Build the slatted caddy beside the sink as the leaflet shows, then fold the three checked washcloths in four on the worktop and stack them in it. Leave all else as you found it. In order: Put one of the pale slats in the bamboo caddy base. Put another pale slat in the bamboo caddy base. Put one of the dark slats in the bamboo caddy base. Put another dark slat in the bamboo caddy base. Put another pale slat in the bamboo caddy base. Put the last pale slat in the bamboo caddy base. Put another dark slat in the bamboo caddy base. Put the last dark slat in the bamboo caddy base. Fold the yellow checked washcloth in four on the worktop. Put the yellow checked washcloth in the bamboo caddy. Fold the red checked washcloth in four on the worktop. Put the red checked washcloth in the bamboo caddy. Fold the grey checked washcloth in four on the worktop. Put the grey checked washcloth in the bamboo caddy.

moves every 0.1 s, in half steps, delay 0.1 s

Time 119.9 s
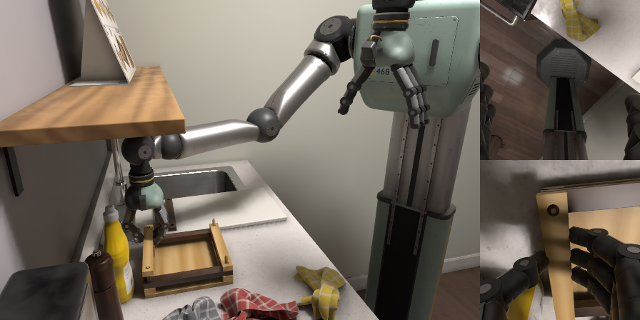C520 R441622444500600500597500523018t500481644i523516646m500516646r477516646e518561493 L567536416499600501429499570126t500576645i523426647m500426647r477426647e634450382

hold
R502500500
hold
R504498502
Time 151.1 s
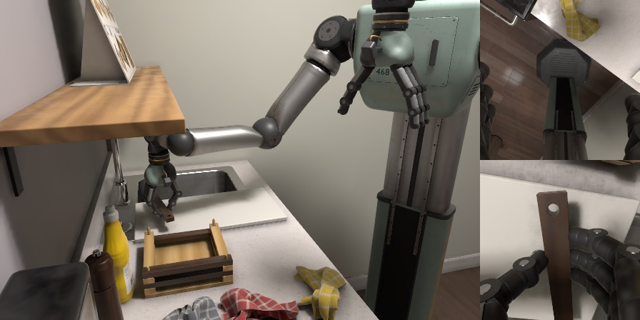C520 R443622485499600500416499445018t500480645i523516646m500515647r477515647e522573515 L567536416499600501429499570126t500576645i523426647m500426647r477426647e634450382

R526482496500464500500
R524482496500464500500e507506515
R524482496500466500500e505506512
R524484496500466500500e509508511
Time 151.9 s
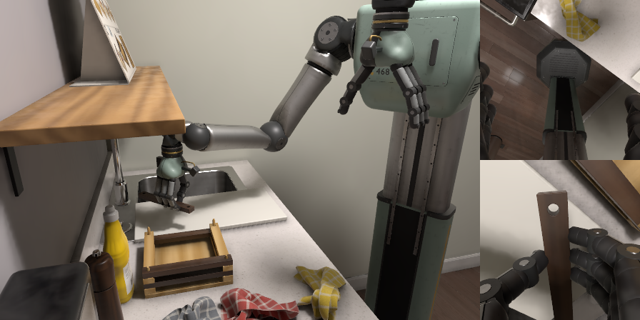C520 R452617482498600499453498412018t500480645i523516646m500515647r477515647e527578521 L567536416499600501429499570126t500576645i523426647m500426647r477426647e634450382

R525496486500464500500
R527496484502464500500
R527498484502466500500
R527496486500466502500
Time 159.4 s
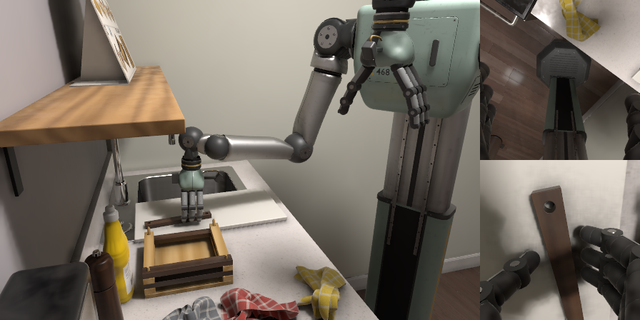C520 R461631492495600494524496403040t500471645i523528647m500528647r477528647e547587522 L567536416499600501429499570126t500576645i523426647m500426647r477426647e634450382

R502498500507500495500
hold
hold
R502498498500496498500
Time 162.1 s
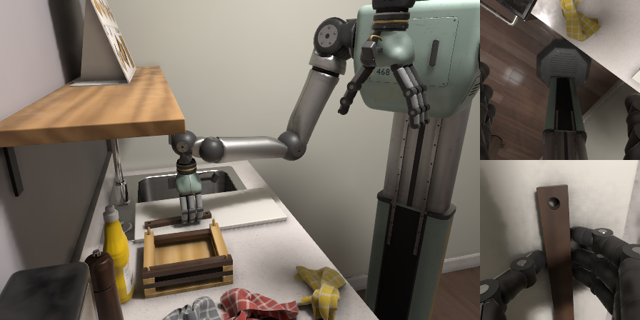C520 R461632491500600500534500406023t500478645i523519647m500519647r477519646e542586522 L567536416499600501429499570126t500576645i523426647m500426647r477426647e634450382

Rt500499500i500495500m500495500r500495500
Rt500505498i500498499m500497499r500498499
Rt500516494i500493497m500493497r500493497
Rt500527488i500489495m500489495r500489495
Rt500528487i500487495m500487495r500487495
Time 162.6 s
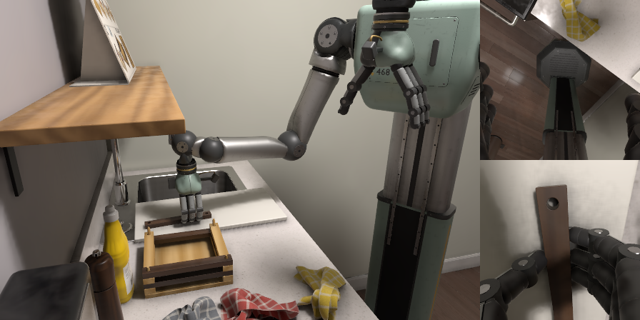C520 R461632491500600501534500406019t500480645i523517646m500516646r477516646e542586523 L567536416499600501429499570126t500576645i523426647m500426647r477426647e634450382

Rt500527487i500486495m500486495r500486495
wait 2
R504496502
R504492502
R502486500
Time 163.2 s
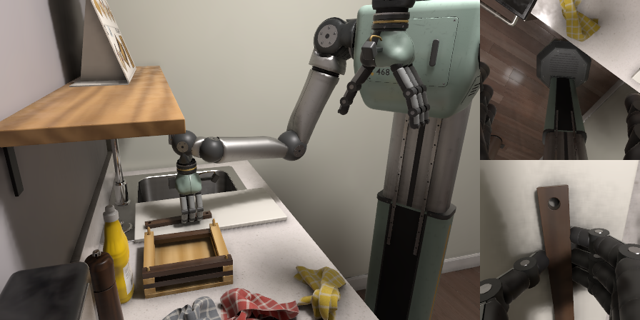C520 R461632491501600500534500406018t500481644i523517646m500517646r477517646e542586523 L567536416499600501429499570126t500576645i523426647m500426647r477426647e634450382

R502480500
R502474498
R502470496498502500500e485494507
R503468490498504502500e486492505
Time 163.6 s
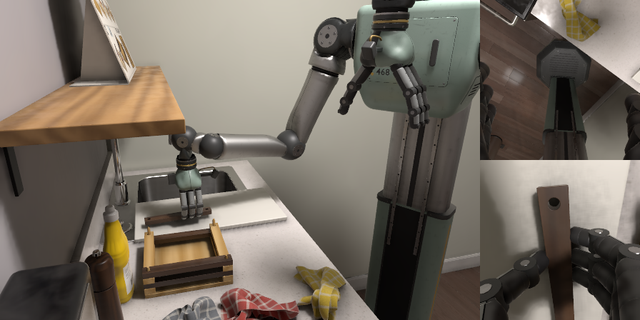C520 R461628491500600500533500406018t500481644i523517646m500517646r477517646e542585524 L567536416499600501429499570126t500576645i523426647m500426647r477426647e634450382

R505468486500506502500
R506464482500508502500
R508464479498508502500
R508470473498506502500
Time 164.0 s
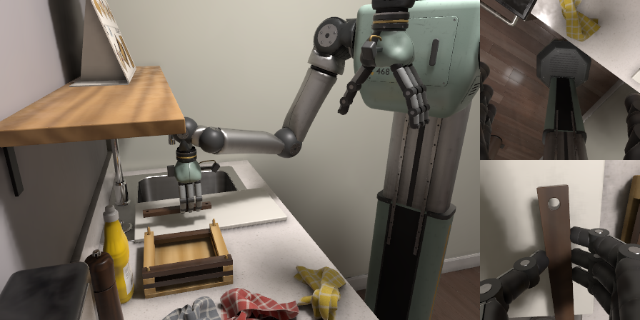C520 R461621488499600500529500404018t500481644i523517646m500517646r477517646e539584525 L567536416499600501429499570126t500576645i523426647m500426647r477426647e634450382

R511476471498506502500
R513484465
R513492463500502500500
R515496461
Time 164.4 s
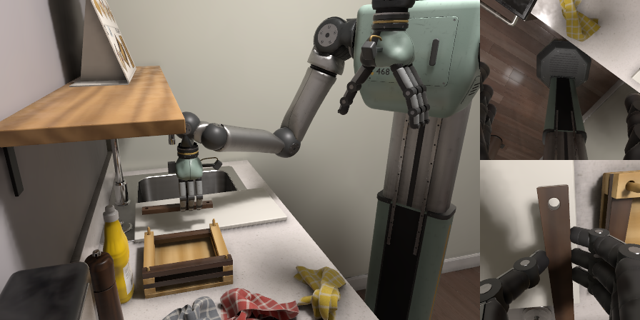C520 R463617480498600499525499403018t500481644i523517646m500517646r477517646e538584524 L567536416499600501429499570126t500576645i523426647m500426647r477426647e634450382

R515498461
R515498465
R515498469500500498500
R510498479
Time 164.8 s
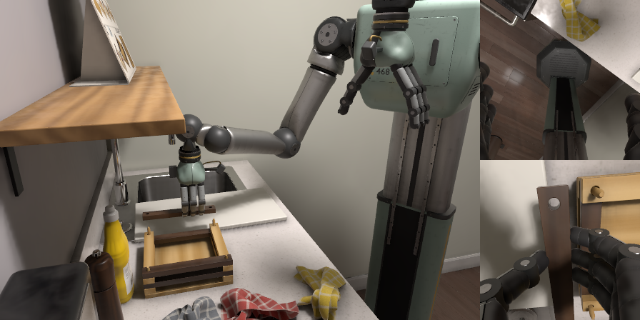C520 R466617472499600499525499403018t500481644i523517646m500517646r477517646e537583520 L567536416499600501429499570126t500576645i523426647m500426647r477426647e634450382

R507498489
R505496494
hold
hold
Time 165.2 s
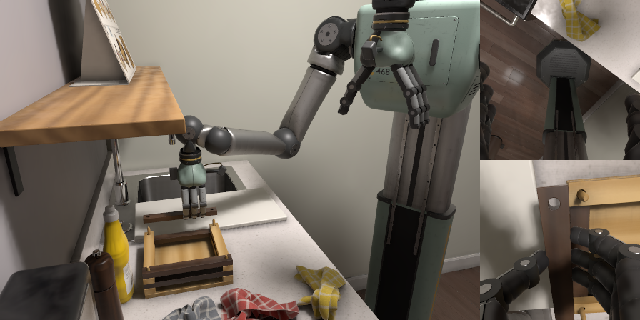C520 R467617470499600499525499403018t500481644i523517646m500517646r477517646e537583519 L567536416499600501429499570126t500576645i523426647m500426647r477426647e634450382

R502498502
hold
R502498498
R505498494
R505498490
R505498488
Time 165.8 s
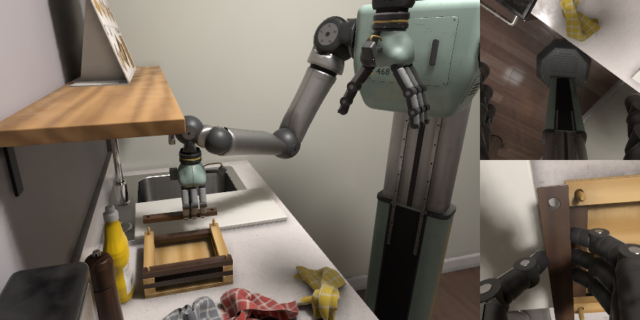C520 R467617469499600499525499403018t500481644i523517646m500517646r477517646e537583519 L567536416499600501429499570126t500576645i523426647m500426647r477426647e634450382

R505496484
R508498483
R508498483
R507498485
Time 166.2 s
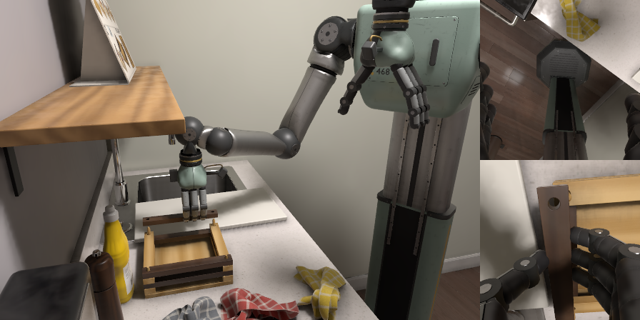C520 R468617465499600499525499403018t500481644i523517646m500517646r477517646e536582517 L567536416499600501429499570126t500576645i523426647m500426647r477426647e634450382

R505498488500500500500
hold
R502496498
hold
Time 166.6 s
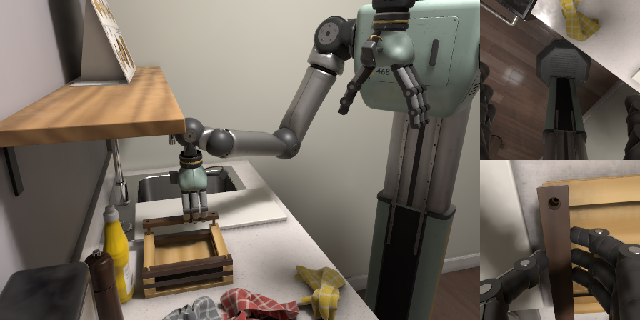C520 R468617463499600499525500403018t500481644i523517646m500517646r477517646e536582516 L567536416499600501429499570126t500576645i523426647m500426647r477426647e634450382

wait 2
R504500500
hold
R502502500
R502504500
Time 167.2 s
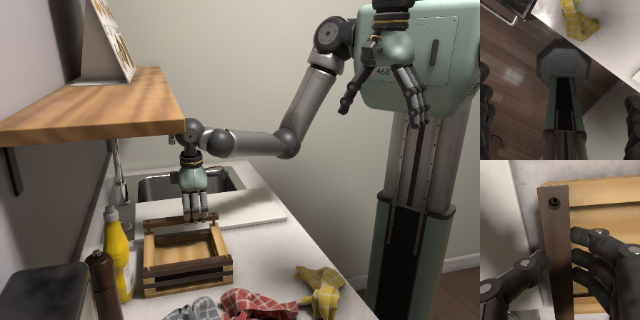C520 R468618463499600499525499403018t500481644i523517646m500517646r477517646e536582516 L567536416499600501429499570126t500576645i523426647m500426647r477426647e634450382

R502506502502500500500t500525488i500485494m500485494r500485494
R502508502
R502508500
R504508500
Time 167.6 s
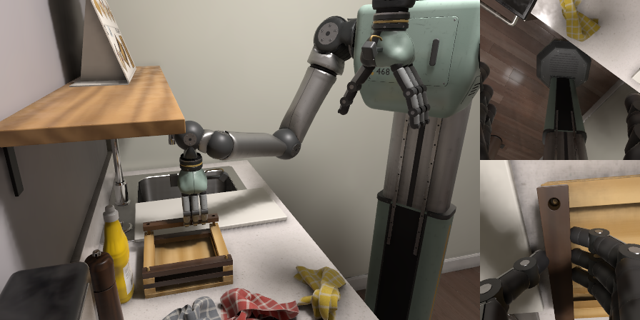C520 R468620463499600500525500403018t500481644i523517646m500517646r477517646e537582515 L567536416499600501429499570126t500576645i523426647m500426647r477426647e634450382

R504506502
R502506502
R502508502
R502508500
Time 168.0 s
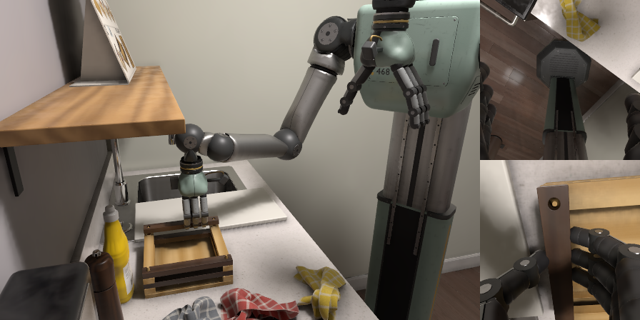C520 R468622463500600500525500403018t500481644i523517646m500517646r477517646e537582515 L567536416499600501429499570126t500576645i523426647m500426647r477426647e634450382

R502506500500500500500
R502504502
R502504502
hold
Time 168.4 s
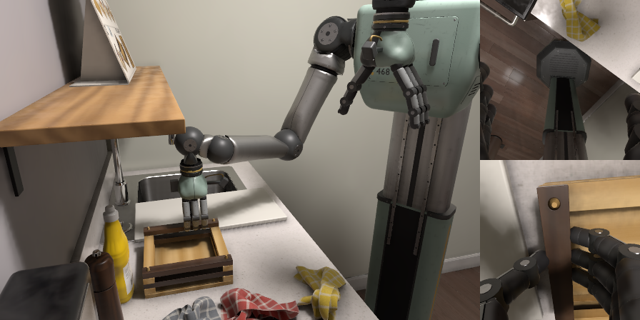C520 R468623463500600500525500403018t500481644i523517646m500517646r477517646e538583514 L567536416499600501429499570126t500576645i523426647m500426647r477426647e634450382

hold
Rt500520492i500489496m500489496r500489496
Rt500507498i500496499m500496499r500496499
Rt500499500i500501500m500501500r500501500
hold
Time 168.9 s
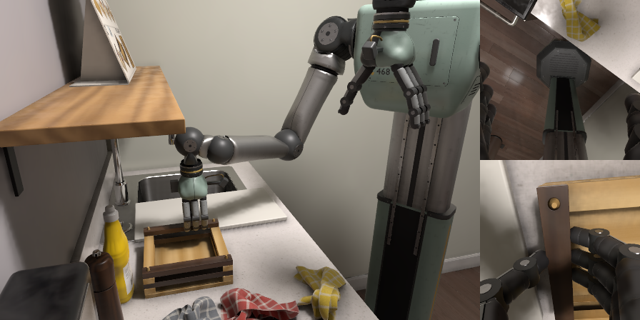C520 R468623463500600500525500403019t500480644i523517646m500517646r477517646e538583514 L568536416499600501429499570126t500576645i523426647m500426647r477426647e634450382

Ri500501500m500501500r500501500
Rt500500499
Rt500497500i500503500m500503500r500503500
Rt500493500i500508500m500508500r500508500
Rt500490500i500509500m500510500r500509500
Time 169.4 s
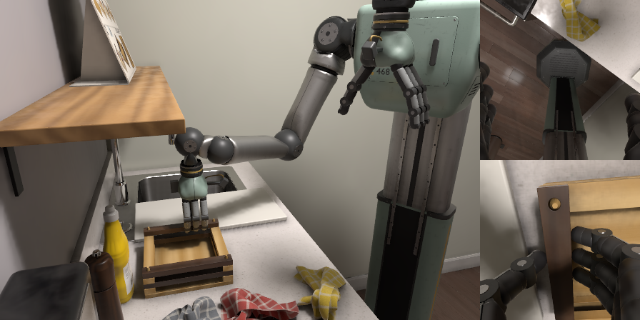C520 R468624463500600500525500403025t500477644i523520646m500520647r477520647e538583514 L567536416499600501429499570126t500576645i523426647m500426647r477426647e634450382

Rt500494500m500507500
Ri500503500m500503500
hold
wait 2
R504494500
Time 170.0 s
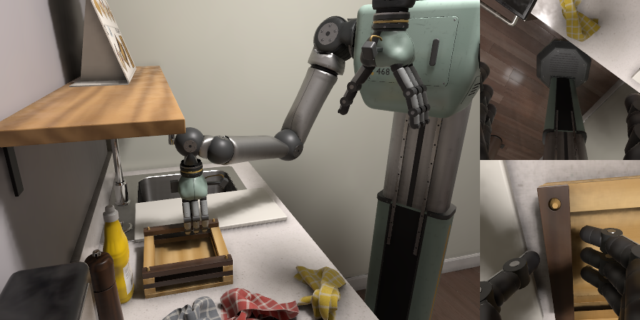C520 R468624463500600500525500403040t500471645i523528647m500528647r477528647e538583514 L567536416499600501429499570126t500576645i523426647m500426647r477426647e634450382

R504490500
R502484500
R502478500500502500500
R506474499500504500500
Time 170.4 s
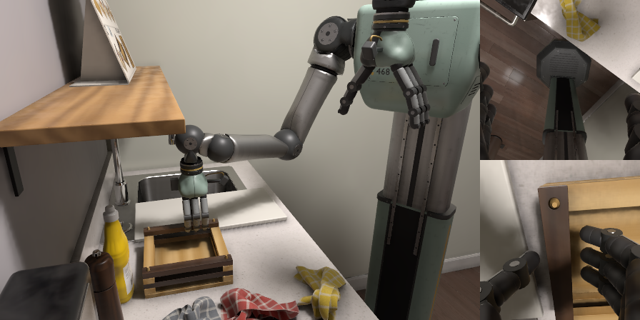C520 R468621463500600500525500403040t500471645i523528647m500528647r477528647e538583515 L567536416499600501429499570126t500576645i523426647m500426647r477426647e634450382

R510474497498508500500e486494505
R515478491498516502500
R521484488496522502500
R527488484494528501500
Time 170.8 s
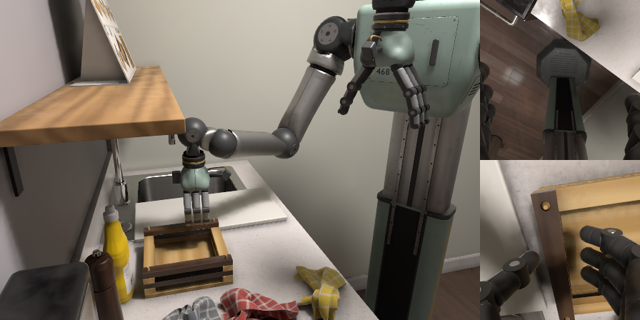C520 R471616461499600498514499401040t500471645i523528647m500528647r477528647e536582517 L567536416499600501429499570126t500576645i523426647m500426647r477426647e634450382

R532492481494532503500
R534494479494534503500
R536494479494536503500
R534492481494536503500
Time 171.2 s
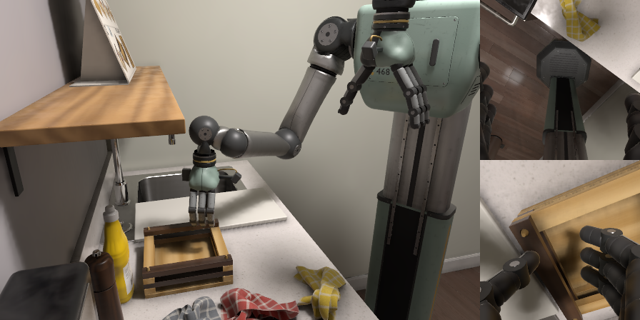C520 R477615457496600495492494400040t500471645i523528647m500528647r477528647e537583518 L568536416499600501429499570126t500576645i523426647m500426647r477426647e634450382

R534494481494536503500
R534494479494534503500
R534494479494534503500
R534494479494536503500
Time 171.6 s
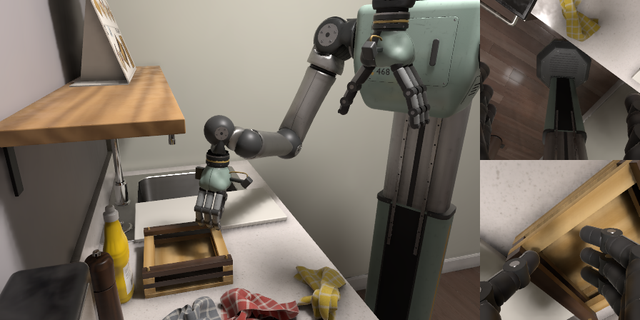C520 R484614453491599492466489406040t500471645i523528647m500528647r477528647e538584521 L567536416499600501429499570126t500576645i523426647m500426647r477426647e634450382

R536494479494536503500
R534492479494534503500
R532492481494534501500e482492502
R530494483494530501500
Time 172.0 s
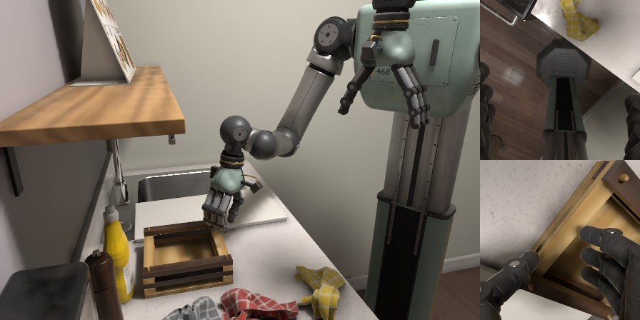C520 R491613448486599491443484419040t500471645i523528647m500528647r477528647e537583524 L568536416499600501429499570126t500576645i523426647m500426647r477426647e634450382

R525496486496526502500
R519496490498518502500
R513496493498512502500
R508496497
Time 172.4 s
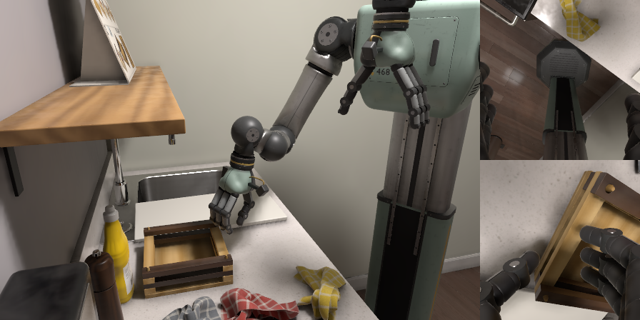C520 R495613445482598491430481432040t500471645i523528647m500528647r477528647e533581524 L567536416499600501429499570126t500576645i523426647m500426647r477426647e634450382

hold
hold
hold
B499501497
B497504487
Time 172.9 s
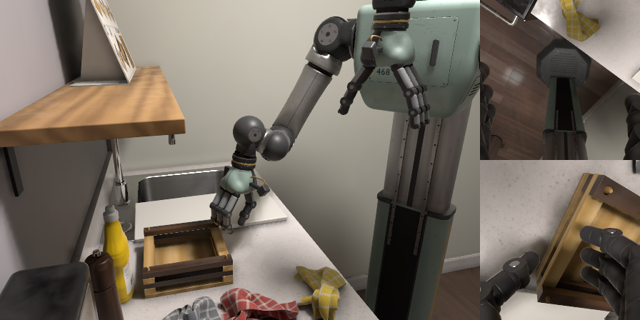C520 R496612445482598490429481432040t500471645i523528647m500528647r477528647e533581525 L567536416499600501429499570126t500576645i523426647m500426647r477426647e633450382

B493509472
B490515458
B487519446
R506496501 B485522436
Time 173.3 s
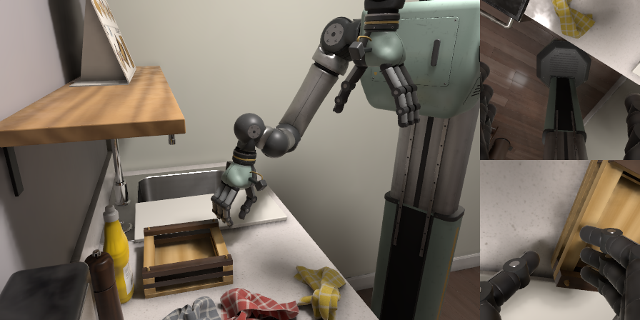C520 R496613457482598492423481439040t500471644i523528647m500528647r477528647e539581531 L565537422500600501436499577126t500576645i523426647m500426647r477426647e629450381

B484524430
B483525427
B483525428
B484524430
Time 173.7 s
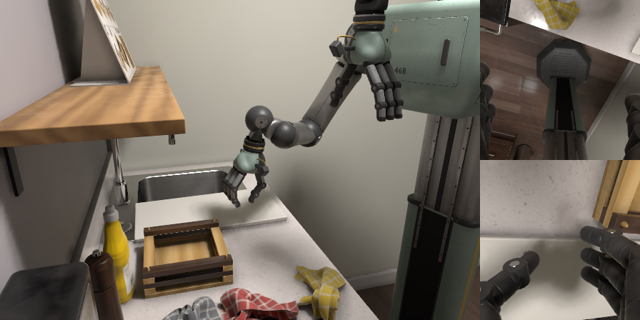C520 R503612483480598496412481456040t500471645i523528647m500528647r477528647e560581545 L563536434500600501453499589126t500576645i523426647m500426647r477426647e617450380

B486522437
B488518446
B490514457
B493510470
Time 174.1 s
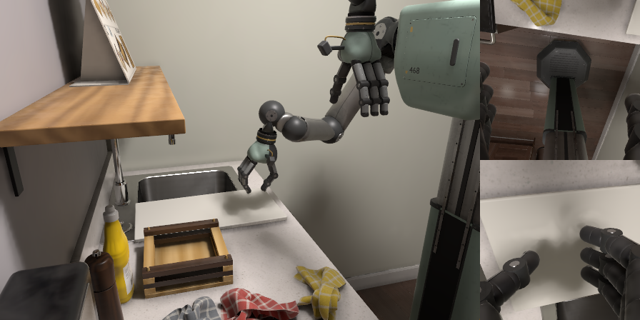C520 R513612503480598500406480473040t500471645i523528647m500528647r477528647e581581555 L563536444500600501470499595126t500576645i523426647m500426647r477426647e606450382

B496505485
hold
hold
hold
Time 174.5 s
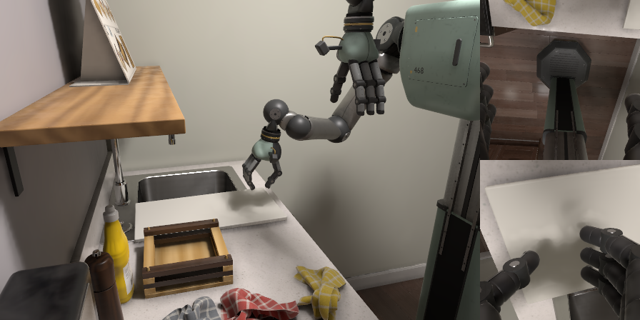C520 R515612507480598501405480477040t500471645i523528647m500528647r477528647e588581557 L563537446500600501474499597126t500576645i523426647m500426647r477426647e602450383

hold
hold
hold
hold
